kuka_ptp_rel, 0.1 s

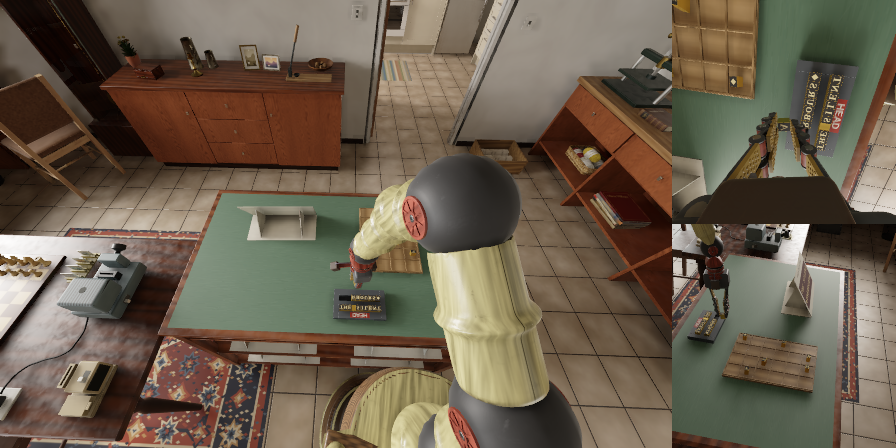R joints -30 15 29 116 -7 14 106, 433 224 88, 11 3 -99, -93 -35 -11, 19. Torso joints 261. Base. Camera 48 212 943, 58 14 -80, 23 -97 0

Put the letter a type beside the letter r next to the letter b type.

PTP_REL {A1 -2.27, A2 -1.75, A3 2.25, A4 0.36, A5 -4.79, A6 -1.08, A7 9.83}
GRIP(13.7)
